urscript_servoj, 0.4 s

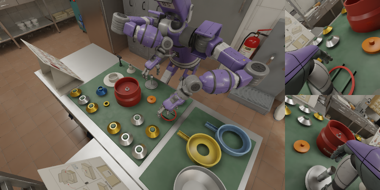R joints 141 9 -100 135 78 -102 144, 352 11 962, 1 0 -100, 94 -35 1, 75, tips 15 1 124, 24 92 125, 6 92 125, -10 40 66. L joints 110 76 -86 123 68 -53 28, 485 238 912, 1 -1 -100, -91 42 -1, 96, tips 15 12 123, 23 -106 124, 6 -106 125, -10 -40 66. Torso joints 378. Base. Camera 892 434 1585, -46 -44 -77, -66 75 -4
servoj([2.4587, 0.1559, -1.7514, 2.3558, 1.3616, -1.7728, 2.5190]) # right
rq_move(55) # right
set_thumb([0.015, 0.001, 0.124]) # right
set_index([0.024, 0.092, 0.125]) # right
set_middle([0.006, 0.092, 0.125]) # right
set_ring([-0.010, 0.040, 0.066]) # right
servoj([1.9282, 1.3234, -1.4983, 2.1476, 1.1917, -0.9170, 0.4940]) # left
rq_move(0) # left
set_thumb([0.015, 0.012, 0.123]) # left
set_index([0.023, -0.106, 0.124]) # left
set_middle([0.006, -0.106, 0.125]) # left
set_ring([-0.010, -0.040, 0.066]) # left
set_torso([0.378])
set_base([0.000, 0.000, 0.0000])

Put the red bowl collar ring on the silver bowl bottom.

servoj([2.4270, 0.1428, -1.7894, 2.3581, 1.3150, -1.7665, 2.5423]) # right
rq_move(146) # right
set_thumb([0.015, 0.020, 0.124]) # right
set_index([0.024, 0.074, 0.125]) # right
set_middle([0.006, 0.074, 0.125]) # right
